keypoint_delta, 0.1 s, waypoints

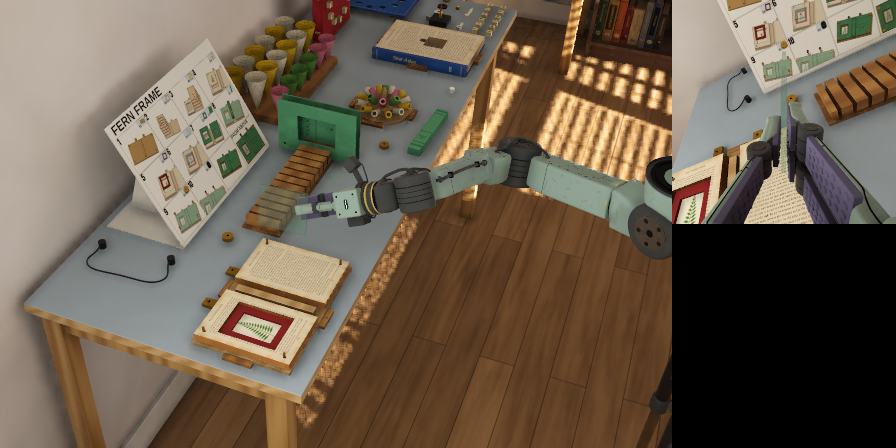R -46 1079 1367, -84 43 33, 51 38 77, 4. Base. Camera 1220, 1 63 77, 100 -1 0

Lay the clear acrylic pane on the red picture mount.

R486478439509520491507528473 B500500500
